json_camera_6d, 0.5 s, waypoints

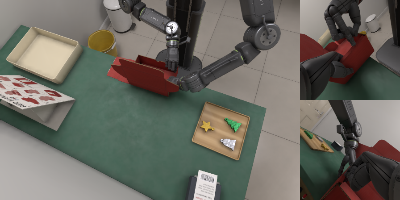R 124 -143 881, 4 81 58, -10 58 -81, 0, tips 18 36 67, 16 32 101, 5 37 62, -9 34 56, -19 33 50. L 125 -68 911, 9 35 93, 85 47 -26, 4, tips 14 -47 102, 18 -64 105, 3 -62 103, -10 -60 101, -23 -62 92. Base. Camera 869, -9 -35 -93
{"right": {"position": [0.124, -0.143, 0.881], "rotation": [0.994, 0.026, -0.109, -0.104, 0.579, -0.808], "gripper": 0.000, "thumb": [0.018, 0.036, 0.067], "index": [0.016, 0.032, 0.101], "middle": [0.005, 0.037, 0.062], "ring": [-0.009, 0.034, 0.056], "little": [-0.019, 0.033, 0.050]}, "left": {"position": [0.125, -0.068, 0.911], "rotation": [0.526, -0.812, 0.252, 0.845, 0.466, -0.261], "gripper": 0.004, "thumb": [0.014, -0.047, 0.102], "index": [0.018, -0.064, 0.105], "middle": [0.003, -0.062, 0.103], "ring": [-0.010, -0.060, 0.101], "little": [-0.023, -0.062, 0.092]}, "base": [0.000, 0.000, 0.000]}

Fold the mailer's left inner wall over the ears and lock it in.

{"right": {"position": [0.122, -0.146, 0.876], "rotation": [0.993, 0.035, -0.110, -0.110, 0.583, -0.805], "gripper": 0.000, "thumb": [0.018, 0.037, 0.067], "index": [0.015, 0.034, 0.103], "middle": [0.005, 0.036, 0.062], "ring": [-0.009, 0.034, 0.056], "little": [-0.019, 0.033, 0.051]}, "left": {"position": [0.126, -0.068, 0.909], "rotation": [0.522, -0.814, 0.254, 0.848, 0.463, -0.258], "gripper": 0.000, "thumb": [0.012, -0.059, 0.096], "index": [0.018, -0.050, 0.102], "middle": [0.003, -0.056, 0.102], "ring": [-0.010, -0.057, 0.100], "little": [-0.023, -0.061, 0.092]}, "base": [0.001, 0.000, 0.000]}
